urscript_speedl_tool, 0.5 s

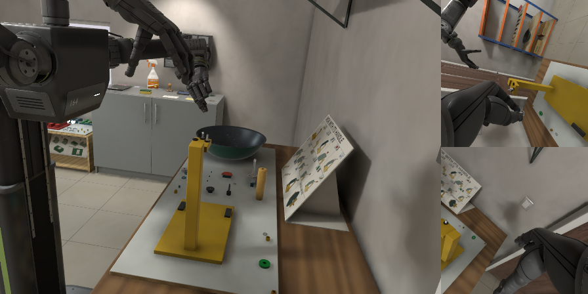R -96 73 547, 0 100 0, 99 0 -15, 81, tips 13 -10 103, 18 89 104, 3 90 105, -11 90 102, -24 88 86. L -30 205 906, 46 86 -23, 27 11 96, 0, tips 12 -34 105, 13 -47 106, 6 -36 57, -8 -34 51, -18 -34 47. Base. Camera 538, 3 33 94, 100 -8 0

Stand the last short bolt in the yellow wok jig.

speedl(in_tool([-0.002, 0.000, 0.000, 0.00, 0.00, 0.00]), a=5) # right
rq_move(0) # right
set_thumb([0.000, 0.000, 0.000]) # right
set_index([0.000, 0.000, 0.000]) # right
set_middle([0.000, 0.000, 0.000]) # right
set_ring([0.000, 0.000, 0.000]) # right
set_little([0.000, 0.000, 0.000]) # right
speedl(in_tool([-0.020, -0.217, 0.039, -0.30, -0.06, -0.52]), a=5) # left
rq_move(255) # left
set_thumb([0.000, 0.000, 0.000]) # left
set_index([0.000, 0.000, 0.000]) # left
set_middle([0.000, 0.000, 0.000]) # left
set_ring([0.000, 0.000, 0.000]) # left
set_little([0.000, 0.000, 0.000]) # left
set_base([0.000, 0.000, 0.000])
